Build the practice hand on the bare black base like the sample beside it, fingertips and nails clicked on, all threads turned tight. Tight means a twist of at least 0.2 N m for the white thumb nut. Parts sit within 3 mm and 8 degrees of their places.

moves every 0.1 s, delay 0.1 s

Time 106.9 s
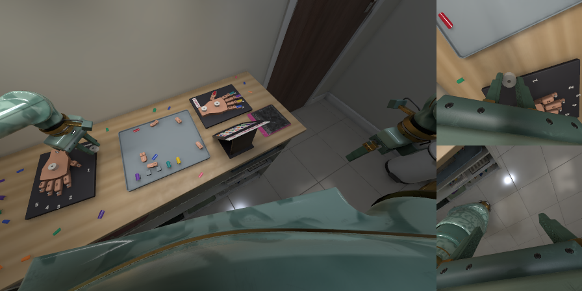C560 R620607299499600499598501519110e632560229 L380622316501600500488500401026e369548247

L434499499501449501500
L436500500500451501500
L445501500500458501500
L457502500500466501500
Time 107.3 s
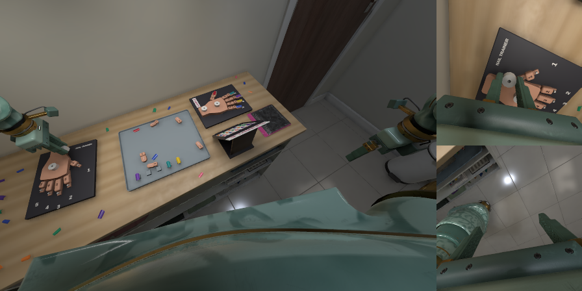C560 R620607299500600499598501519110e632560229 L353622316501600500558499419026e369548247

L473503501500478501500
L487503501500490501500
L496503501501497501500
hold
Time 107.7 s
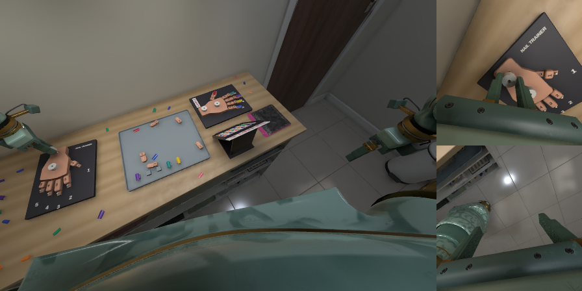C560 R620607299500600499598501519110e632560228 L342623316500600500579500438026e371549252

L500501500500500500500
hold
hold
hold
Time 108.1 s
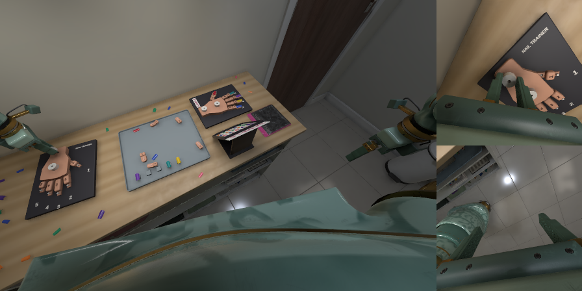C560 R620607299500600499598501519110e632560228 L342624316500600500579500438026e372549252

L501502500
L502504501
L502505500
L501505500
L500504500
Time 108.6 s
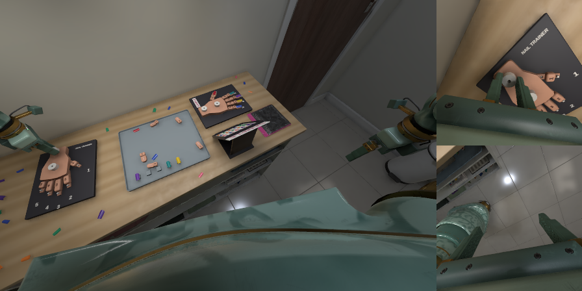C560 R620607299500600499598501519110e632560228 L343625316500600500579500438026e372550253

L500504500
hold
L500502500
hold
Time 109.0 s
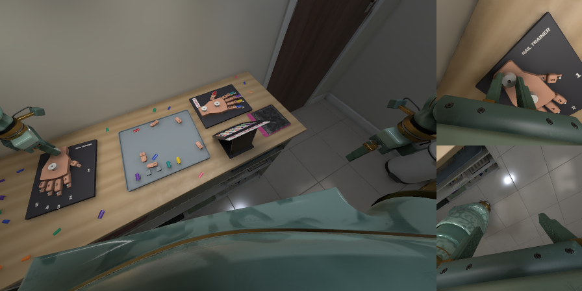C560 R620607299500600499598501519110e632560229 L343626316500600500579500438026e372551253

hold
hold
L500502500500520500500
L500502500500540500500
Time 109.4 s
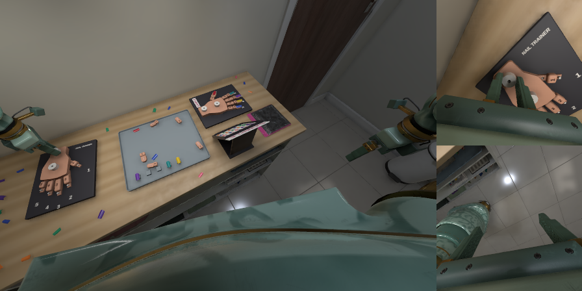C560 R620607299500600499598501519110e632560229 L343626316500600500577500436026e372551253

L500502500500551500500
L500502500500555500500
L500502500499557500500
L500502500499558500500
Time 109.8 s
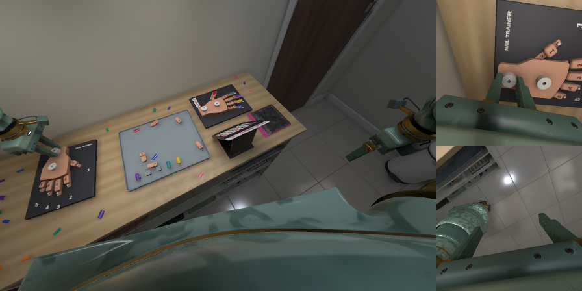C560 R620607299499600499598501519110e632560229 L343626316500600501513501401026e372552253

L500502500499558500500e501500502
L500502501499558500500
L500502501499558500500
L500502501499558500500
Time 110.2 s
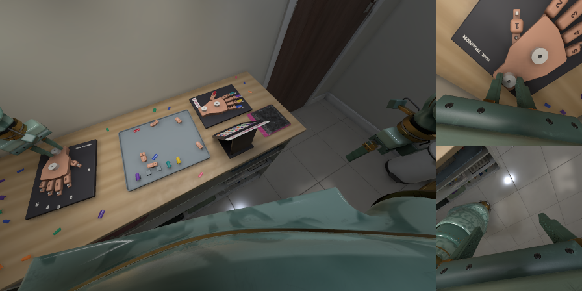C560 R620607299500600499598501519110e632561229 L343627316500600501427500431026e373553253

L500502501499558500500
L500502501500558500500
L500502501500558500500
L500502501500558500500
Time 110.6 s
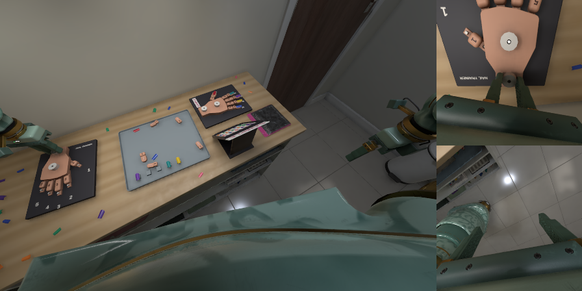C560 R620607299500600499598501519110e632561229 L343627316500600500400500498026e373554253

L501502501500558500500
L501502501500558500500e500500501
L501502501500558500500
L501502501500558500500
